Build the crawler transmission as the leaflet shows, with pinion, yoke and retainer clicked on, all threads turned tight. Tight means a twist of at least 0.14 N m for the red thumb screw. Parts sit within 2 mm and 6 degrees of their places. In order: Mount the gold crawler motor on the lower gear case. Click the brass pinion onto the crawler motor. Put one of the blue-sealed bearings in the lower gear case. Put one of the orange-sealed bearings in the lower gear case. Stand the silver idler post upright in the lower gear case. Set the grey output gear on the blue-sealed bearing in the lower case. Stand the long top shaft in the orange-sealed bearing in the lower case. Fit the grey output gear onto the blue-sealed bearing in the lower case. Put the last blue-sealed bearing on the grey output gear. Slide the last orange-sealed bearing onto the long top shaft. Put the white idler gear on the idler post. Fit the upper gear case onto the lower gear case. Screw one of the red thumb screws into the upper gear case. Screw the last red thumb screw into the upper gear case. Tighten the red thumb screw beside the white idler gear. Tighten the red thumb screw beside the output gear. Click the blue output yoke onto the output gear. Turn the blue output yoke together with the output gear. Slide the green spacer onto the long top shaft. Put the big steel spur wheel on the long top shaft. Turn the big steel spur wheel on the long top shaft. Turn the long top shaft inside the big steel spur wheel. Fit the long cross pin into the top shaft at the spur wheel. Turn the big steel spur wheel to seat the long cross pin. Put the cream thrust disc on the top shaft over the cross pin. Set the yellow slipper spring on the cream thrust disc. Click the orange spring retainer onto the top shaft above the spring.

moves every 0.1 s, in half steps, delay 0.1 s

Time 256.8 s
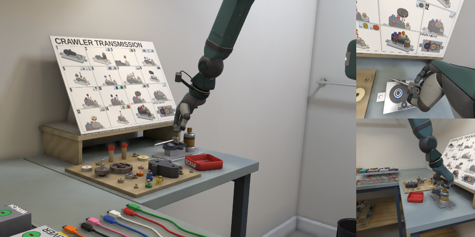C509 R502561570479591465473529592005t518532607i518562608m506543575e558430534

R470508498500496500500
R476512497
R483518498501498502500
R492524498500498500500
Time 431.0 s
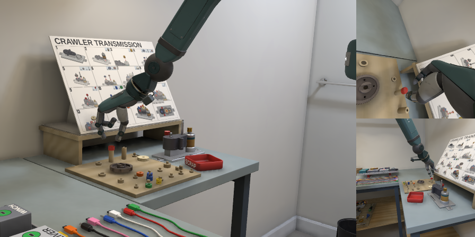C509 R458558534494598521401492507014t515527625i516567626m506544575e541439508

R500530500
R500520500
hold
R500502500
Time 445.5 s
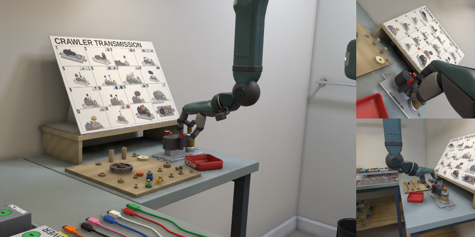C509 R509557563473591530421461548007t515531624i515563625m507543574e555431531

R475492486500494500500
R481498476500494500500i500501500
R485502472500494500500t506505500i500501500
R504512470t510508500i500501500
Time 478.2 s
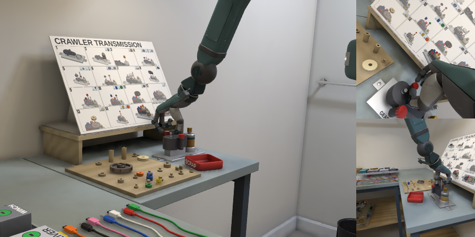C509 R496562570502600503417500556011t518528606i517566608m507543574e555432531

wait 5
R500498500
R504484498
R508472494499502503500
R519472485498510508500
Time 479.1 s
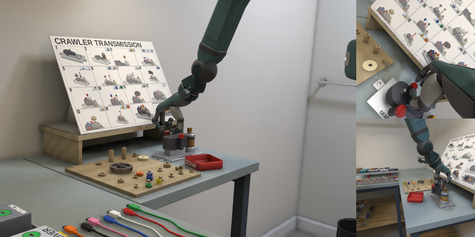C509 R496559570501600503418499557011t518528606i517566608m507543574e556429530

R534482475493516513500
R540492469492520515500
R539498470492518515500
R532504476493514513500
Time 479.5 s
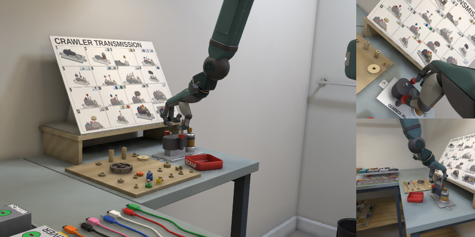C509 R503556564491600499426494567011t518528606i517566608m507543574e557424529

R525506482496510509500
R515506490496508505500
R510504493497504504500
hold
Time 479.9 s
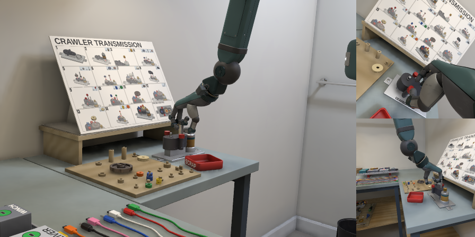C509 R507557561486599497430492571011t518528606i517566608m507543574e558424529

R502500499500500500500
hold
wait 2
R500512500
R500522500
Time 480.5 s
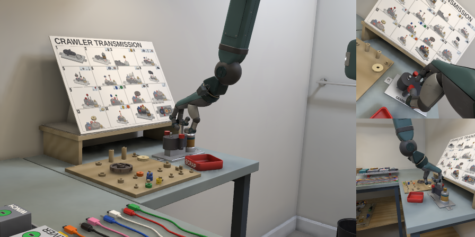C509 R507557561486599497430492571011t518528606i517566608m507543574e557424529

R500522500
R500516500
R500508500
hold
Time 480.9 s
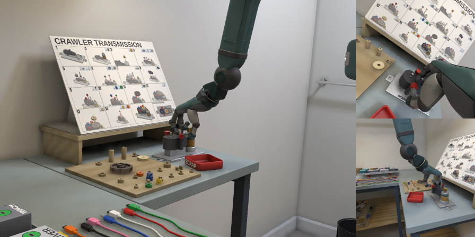C509 R507562561486599497430492571011t518528606i517566608m507543574e556428530

hold
Rt500505500i501495500
hold
Ri500495500
R500500500t500498500i500495500
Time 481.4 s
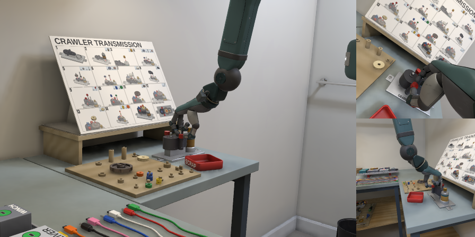C509 R507562561486599497430492571006t518531607i518562608m507543574e556428530

Rt500499499i500498499
Rt500503498i501496497m500501498
Rt501508497i502494496m500500497
Rt501508497i501493496m500500497
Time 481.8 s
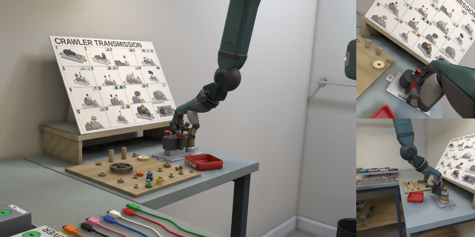C509 R507562561486599497430492571005t518531606i518560607m507544572e556428530

Rt501509497i501492497m500500497
Ri501491496m500500497
Rm500500497
Rt501508496m500500497
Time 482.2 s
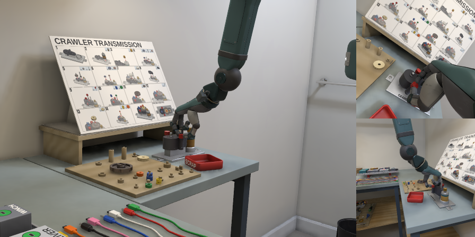C509 R507562561486599497430492571005t518532607i518560608m507543568e556428530

hold
Rm500500497
hold
Rm500500497
hold
hold
Rm500501499
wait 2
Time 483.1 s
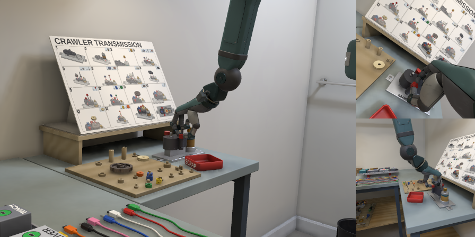C509 R507562561486599497430492571005t518532606i518560608m507545563e556428530

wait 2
Rt501505498i501496498m500500501
Rt500498500i500504500m500500502
Rt499498500i501505500m500500503
Rt496498500i505503500m500500503
Rt491500500i508500500
Rt490502500i510496500m500500502
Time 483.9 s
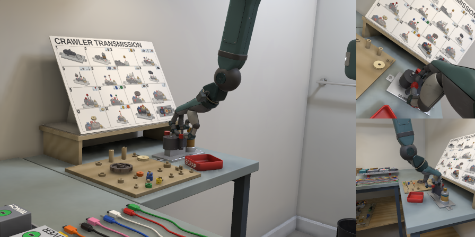C509 R507562561486599497430492571009t515530606i521564608m507544566e556428530

Rt492503500i506495500
Rt498506499i501493499m500500502
Rt504510498i496491497
Rt507511497i494489496
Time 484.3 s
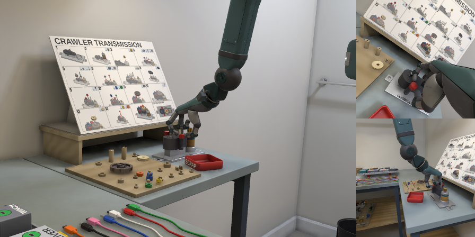C509 R507561562485599497431492572002t507534606i528559608m507544568e557427530

Rt508508498
Rt509507497i496492496
Rt510507496i496493496
Rm500500501
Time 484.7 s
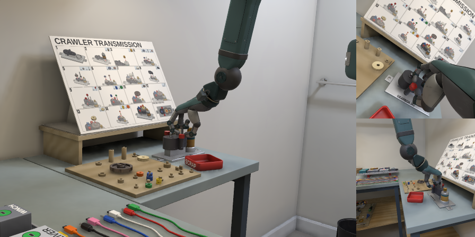C509 R507561561485599497430492571000t507536606i526557608m507544569e557427530

Rt512507496i496493496
Ri496493496
Rt513507496
Rt514508496
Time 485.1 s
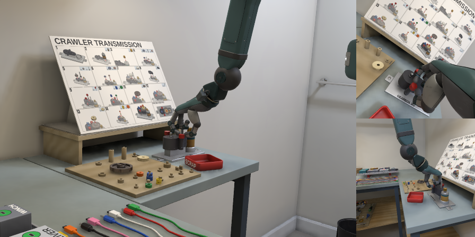C509 R507561561485599497430492571000t507536606i521558608m507544569e557427530

hold
Rt511496501i499503501
Rt511495501i498506501
Rt511494501i498507501
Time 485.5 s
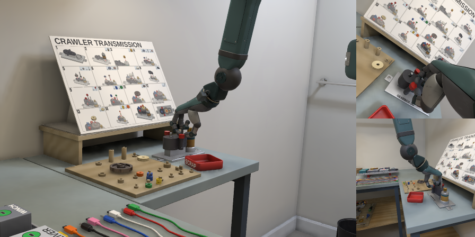C509 R507561561486599497430492571003t509534606i519559608m507544570e556427530

Rt503497500i501504500
Rt494500500i507500500
Rt489502500i511497500
R501500502t489503500i509496500
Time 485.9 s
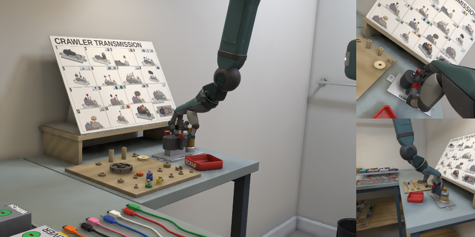C509 R507562561486599497430492571009t514530607i522564609m507544570e556428530

Rt495504500i504494499
R499500498500500500500t502508498i498492497
R499502494t507511497i495489496
Rt508508497
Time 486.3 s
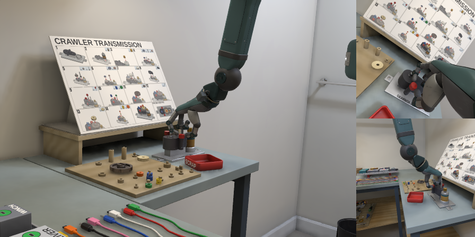C509 R507561562485599497431492572000t507535606i527557607m507544570e557427530

R500504496i496492497
Rt509507496i495493496
Rt510507496
Ri495493496
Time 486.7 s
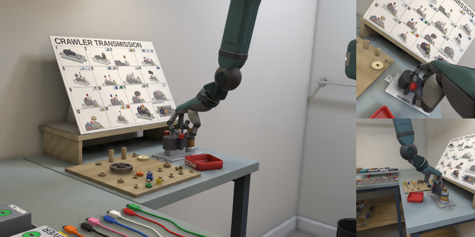C509 R507561561485599497431492572000t507536606i525557607m507544570e556427530

Rt512507496
Ri497493496
Rt513508496
Ri498492496
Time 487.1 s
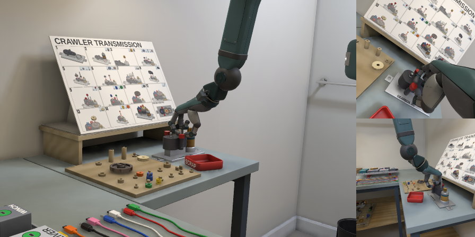C509 R507561561485599497430492571001t507535606i521558608m507544570e556427530

Rt511507496i499493496
Rt511503498i500497498
Rt511497500i499504500
Rt511494501i499507501
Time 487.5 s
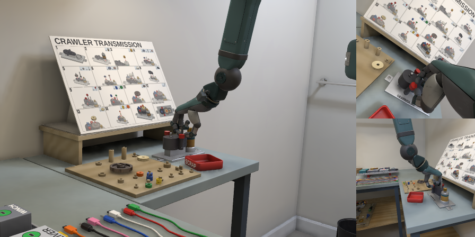C509 R507561562485599497430492571001t508535606i519558607m507544570e556428530

hold
Rt505497500
hold
Rt499500500
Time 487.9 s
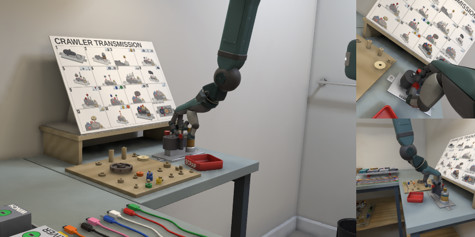C509 R506562560486599497430492571010t519530606i517565608m507544570e556428530

R501500502t499500500
Rt499499500i500501500m500499503
Rm499499505
hold
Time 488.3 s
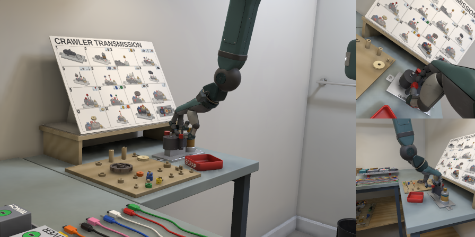C509 R507562561486599497430492571010t518529606i517565608m507544571e556428530

R499500498t500499500
hold
hold
hold
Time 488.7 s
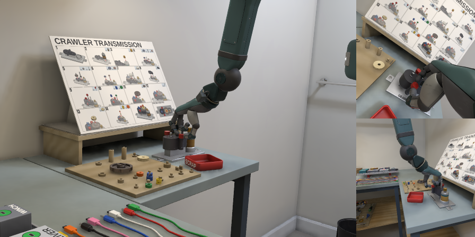C509 R507562561485599497430492571012t518528606i517566608m506543574e556428530

Rt500501500
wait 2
R501490497
R498476492500498500500
R490472469503490496500
R481480440504480495500
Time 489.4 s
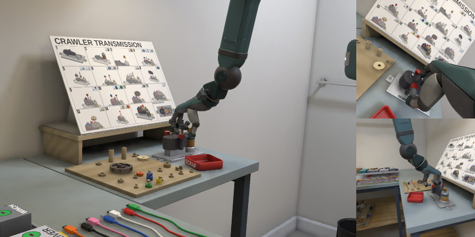C509 R506559560486599497430492570011t518529606i517566608m506543574e557424528

R473490417506474494500
R470496405506470494500
R469498401508468494500
R469500401508466494500
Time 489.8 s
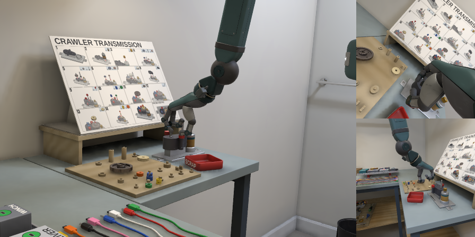C509 R501557543490600499417493555011t518529606i517566608m506543574e552422518

R468502399506466494500
R468506397506468494500
R468510399506468494500
R468516399507466496500
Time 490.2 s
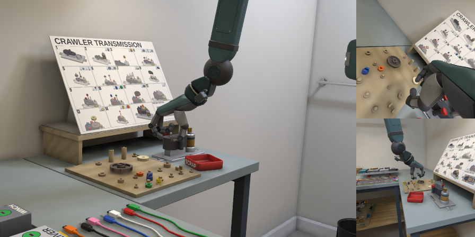C509 R495558523494600502406494533011t518529606i517566608m506543574e547422507

R471524404507468496500
R473530412507472496500
R479530427505476497500
R484526445504482498500
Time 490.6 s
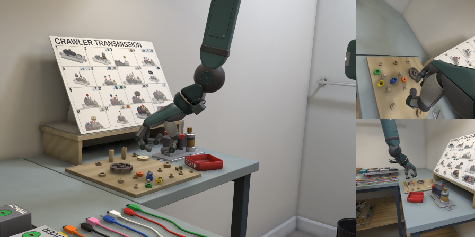C509 R489563505497600507401496512011t518529606i517566608m506543574e542427497

R489518463502490499500
R495512478500494500500
R498506488500496500500
R497502495
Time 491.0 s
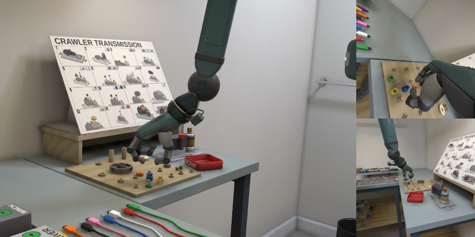C509 R488566499497600508400497505011t518529606i517566608m506543574e540430494

R499500498
hold
hold
R500502500i500498500
R499514503t500502500i500497499
